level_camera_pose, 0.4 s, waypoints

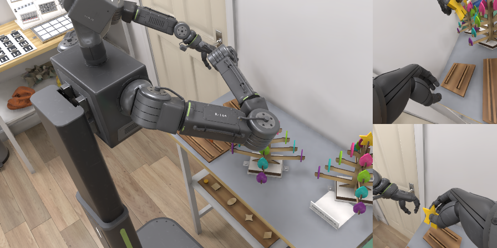R 20 835 1208, -37 78 50, 73 -9 67, 3, tips 12 34 102, 19 53 107, 3 47 104, -10 61 102, -23 63 92. L -13 958 1344, 9 98 -18, -99 11 10, 14, tips 10 -28 104, 17 -55 106, 3 -54 106, -11 -61 102, -23 -63 92. Base. Camera 1139, -9 69 72, 99 13 0
R505709552463578550573491567003t500500500i500500500m500500500r500500500l500500500 L497739586509598482401511510014t500500500i500500500m500500500r500500500l500500500 B500500500

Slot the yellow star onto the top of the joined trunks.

R525703529454578543559491580000t501503498i498493499m501501502 Lt500501500m500499500
